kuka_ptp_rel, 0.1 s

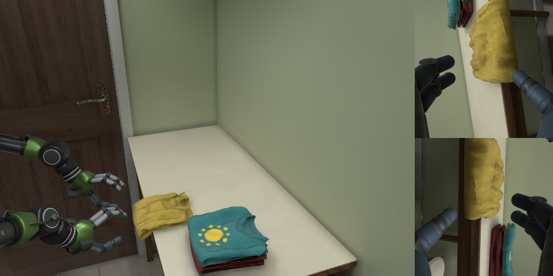R joints -53 -27 94 -26 -39 45, 357 -6 32, 88 40 -26, 24 11 96, 66, tips 0 -42 145, 12 41 147, -12 41 147. L joints -12 -36 108 9 -43 -24, 364 110 66, 82 -45 -36, -28 23 -93, 69, tips 0 43 145, 12 -43 147, -12 -43 147. Torso joints 738. Base. Camera 365 -826 649, 29 87 -40, 95 -33 -2

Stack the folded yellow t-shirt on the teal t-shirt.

R: PTP_REL {A1 -0.44, A2 0.34, A3 -0.65, A4 -0.86, A5 0.16, A6 1.04}
R: GRIP(67.3)
L: PTP_REL {A1 -0.40, A2 0.33, A3 -2.11, A4 0.78, A5 2.61, A6 0.50}
L: GRIP(68.0)
L: SET_index({index_x 0.0, index_y 1.4, index_z 0.0})
L: SET_middle({middle_x 0.0, middle_y 1.4, middle_z 0.0})
